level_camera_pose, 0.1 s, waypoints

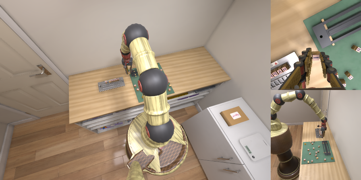R -62 916 714, 6 100 -1, 99 -6 -13, 21. Base. Camera 1016, 0 88 48, 100 0 0
R485729428506600499599494487021 B500500500

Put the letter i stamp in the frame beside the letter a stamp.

R471729423506600502595494529017
